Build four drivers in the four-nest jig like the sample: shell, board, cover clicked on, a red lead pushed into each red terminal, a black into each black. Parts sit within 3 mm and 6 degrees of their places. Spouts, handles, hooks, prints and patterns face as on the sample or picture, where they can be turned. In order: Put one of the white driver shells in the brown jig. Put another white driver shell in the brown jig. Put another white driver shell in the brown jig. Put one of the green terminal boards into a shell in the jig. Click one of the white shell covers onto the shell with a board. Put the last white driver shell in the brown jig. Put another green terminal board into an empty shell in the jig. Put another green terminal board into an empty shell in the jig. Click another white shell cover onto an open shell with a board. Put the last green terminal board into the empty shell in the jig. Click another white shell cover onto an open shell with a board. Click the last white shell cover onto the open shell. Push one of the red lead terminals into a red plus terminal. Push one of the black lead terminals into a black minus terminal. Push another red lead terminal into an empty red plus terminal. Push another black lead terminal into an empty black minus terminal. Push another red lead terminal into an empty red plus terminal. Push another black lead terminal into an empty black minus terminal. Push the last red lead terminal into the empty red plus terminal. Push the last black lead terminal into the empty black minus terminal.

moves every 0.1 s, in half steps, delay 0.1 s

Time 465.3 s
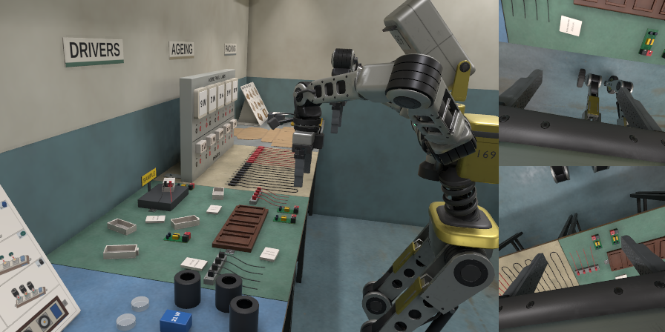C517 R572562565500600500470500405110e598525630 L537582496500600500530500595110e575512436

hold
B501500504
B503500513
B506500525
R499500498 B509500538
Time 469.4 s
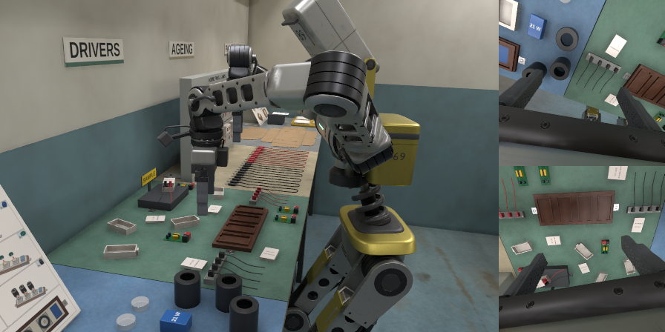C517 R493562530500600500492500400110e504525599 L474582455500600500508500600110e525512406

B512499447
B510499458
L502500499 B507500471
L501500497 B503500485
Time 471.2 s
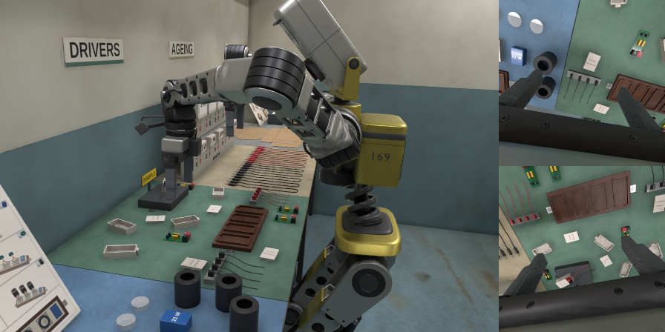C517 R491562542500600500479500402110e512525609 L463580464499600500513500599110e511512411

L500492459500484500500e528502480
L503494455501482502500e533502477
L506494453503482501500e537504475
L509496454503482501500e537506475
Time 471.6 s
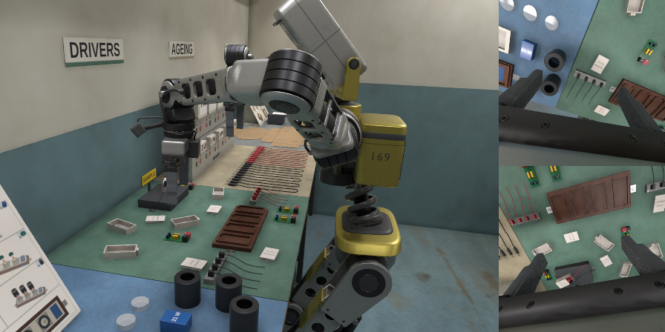C517 R491562542500600500479500402110e512525609 L464579454498600501501499600110e518512406

L511500453504480500500e539510475
L512502455507480501500e540516474
L513504457509480500500e540522474
L515510460511482499500e538528473
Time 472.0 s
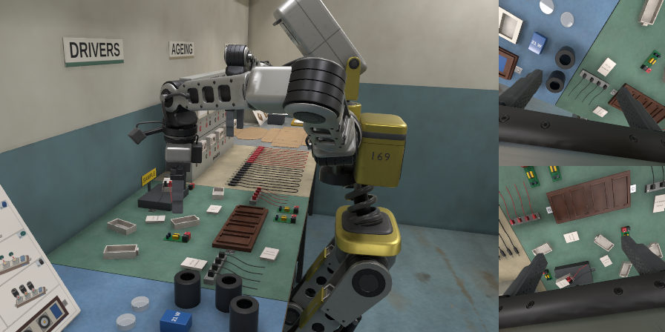C517 R491562542500600500479500402110e512525609 L466579444497600506486493599110e527516400

L515514465512482498500e535536472
L513518470514484497500
L509524479516488496500
L505530488517492498500e513560477
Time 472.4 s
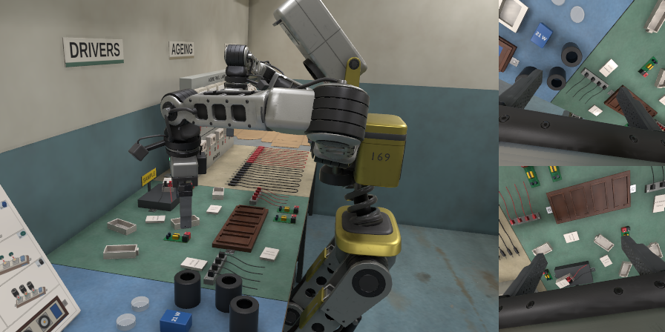C517 R491562542500600500479500402110e512525609 L469583438498599517475483595110e533525394

L502534499517496498500e508570477
L499536510517500498500e496572484
L495536521517504498500e490566490
L490534533517508498500e477568495
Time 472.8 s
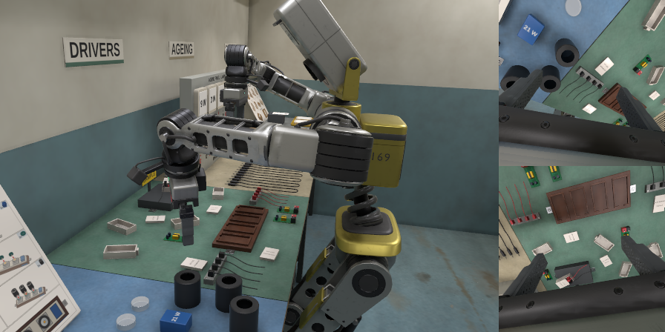C517 R491562542500600500479500402110e512525609 L468590440499595530474471592110e533540391

L488532541514512497500e467562502
L486530549511516499500e459556509
Re500502500 L487526555508518498500e455548513
L485520560504520500500e448538517
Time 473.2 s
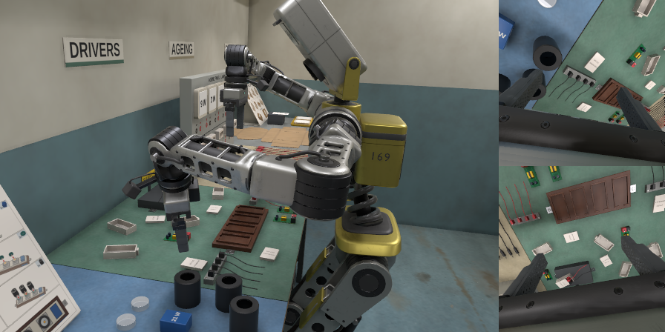C517 R491562542500600500479500402110e512525609 L466597450505592538483463591110e525552392

L482512564503522501500e443526522
L483510561499524503500e442520527
L486504558497524504500e445510528
L487502555493524504500e446502530
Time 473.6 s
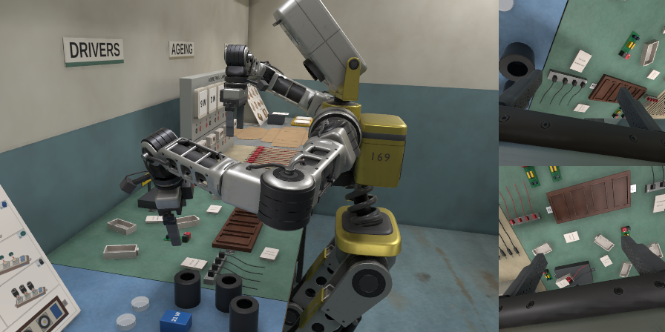C517 R491562542500600500479500402110e512525609 L462599463510592537500463593110e513556398

L485498552491524505500e444496535
L486494546489522508500e448486535
L487492539487522509500e455476531
L486490533486520508500e458474532
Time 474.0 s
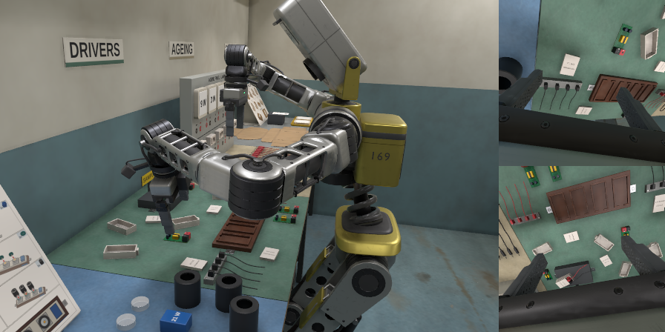C517 R491562542500600500479500402110e512525609 L459598473511596527518472594110e501554405

L486490528484518509500e461472533
Re500500500 L487490523484516509500e469470531
L486488517484514509500e472470529
L486486512484512509500e478466526
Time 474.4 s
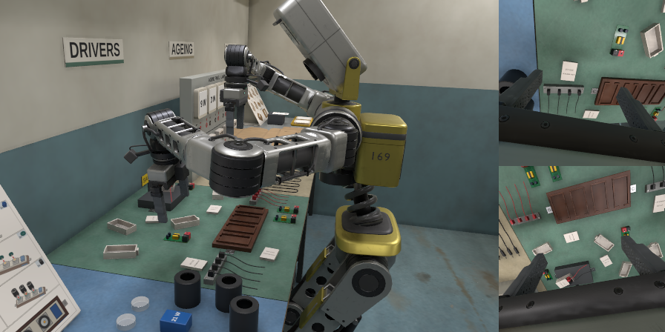C517 R491562542500600500479500402110e512525609 L456596478508599514531484594110e494547412

L488486511487510509500e481470524
L490488507489508508500e487474518
L490490503489508506500e489476517
L492490502489506506500e492480514
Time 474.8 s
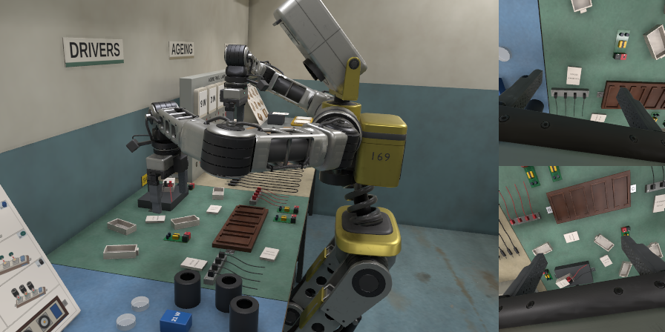C517 R491562542500600500479500402110e512525609 L454593480503600504538495592110e491541416

L494492501493504504500e494486510
L496494500495502503500e497488506
hold
L498500501
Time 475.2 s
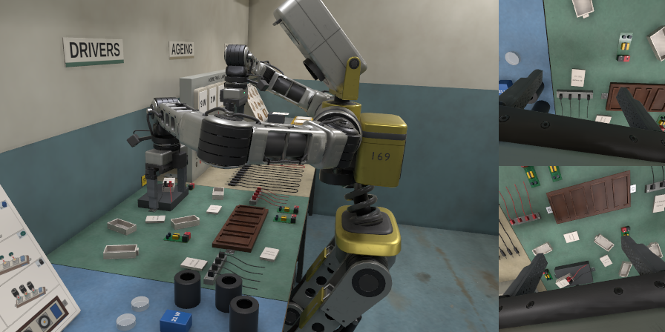C517 R491562542500600500479500402110e512525609 L453592480500600500539500592110e490539418

hold
hold
R500502500500502500460 L498500501500500500460
R498508501500510500460e506490503 L493504508501502502460
R495520503500524500460e513482507 L483510518501502502460
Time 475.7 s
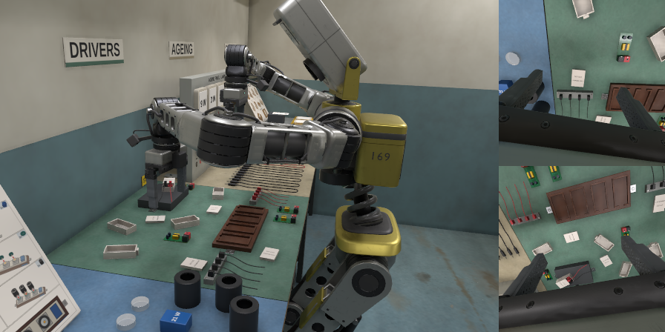C517 R491562542500600500477500403095e512524609 L452592480500600500540500592083e489539419

R490536507500546500478e512488509 L465520535502504504500
R487554509500566500500 L448530551503504505500
R483564511500576500500 L440536558501506506500
R485570510500576500500 L440538558501506506500
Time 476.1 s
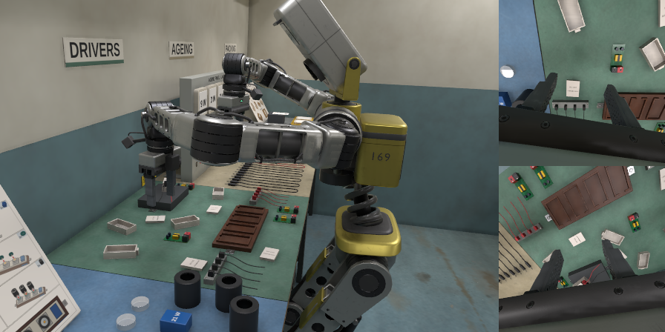C517 R489571543500600500443500418058e514525611 L444597489498600501542500591058e483541429

R485572510500576500500 L440546558504506507500
R485576510500578500500e494534510 L440558558504506507500
R485578510501578502500e493536508 L441566559503504505500
R485578510499576503500 L441566559503504505500
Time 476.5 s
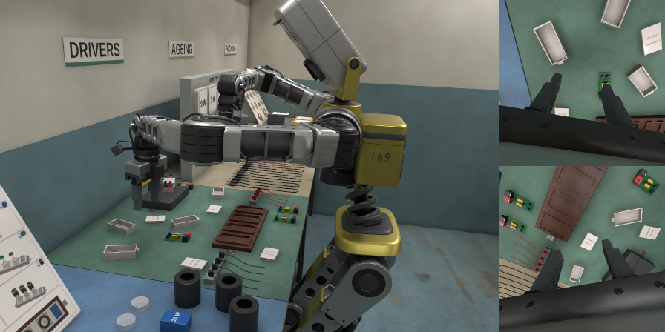C517 R486587545500600500407500462058e512531612 L431608501494600503546500589058e476547443

R485578510498576501500 L440562558504506507500e483532582
R485578510500576500500 L440554558504506507500
R485574510500578500500 L444542556504506507500
R487570509500578500500 L450532550503504505500
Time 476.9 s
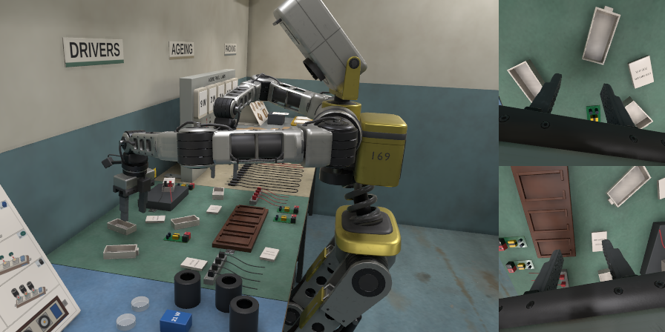C517 R482604548500600500402500518058e511538613 L419620513491599506549500587058e474554462

R485560510501576502500 L462520534503502505500
R484552509501576502500 L477512521502502504500
R486540508500572500500 L489506508
R489530508498564501500
